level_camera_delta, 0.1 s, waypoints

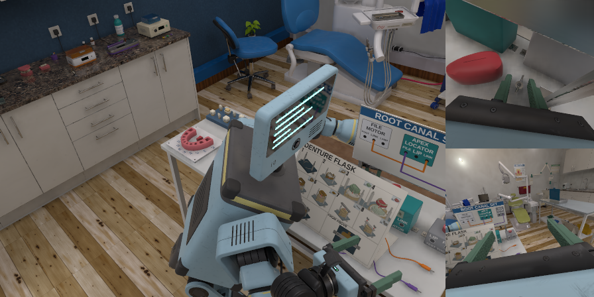R 265 695 479, 90 7 42, 43 -13 -89, 110. L 525 1101 1124, -39 55 -74, -88 1 47, 34. Base. Camera 1969, -6 61 79, 100 9 0

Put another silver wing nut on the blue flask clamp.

R500500500500500500500 L499499501500500500488 B500500500
